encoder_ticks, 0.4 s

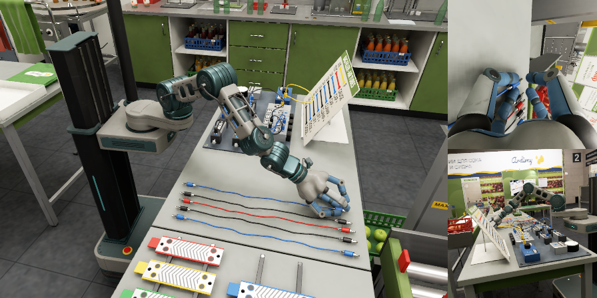R joints 13 26 54 82 -27 -6 21, 808 -316 877, 82 -7 -57, 34 -74 59, 26, tips 0 -22 157, 23 0 158, 0 23 157, -22 0 157. Torso joints 568. Base. Camera 572 -1043 1584, -14 80 -59, 99 17 -1
2198,2342,2668,2980,1735,1981,2283,26,0,-22,157,23,0,158,0,23,157,-22,0,157,568,0,0,2048

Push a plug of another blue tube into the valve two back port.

2201,2338,2687,2969,1737,1976,2281,21,0,-23,158,16,0,158,0,16,157,-23,0,158,567,0,0,2048
